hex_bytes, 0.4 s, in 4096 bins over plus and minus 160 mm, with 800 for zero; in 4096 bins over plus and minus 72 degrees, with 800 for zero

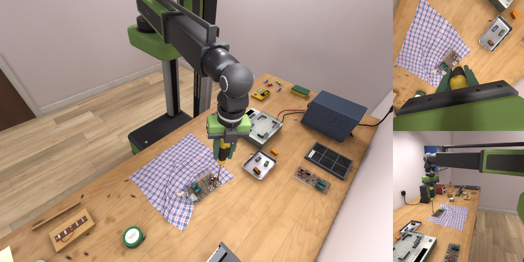R 94 468 373, 0 100 0, 100 0 8, 33. Camera 646, 2 70 71, 100 -3 0

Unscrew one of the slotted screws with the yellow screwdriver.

7F97F78BD800800800FFD
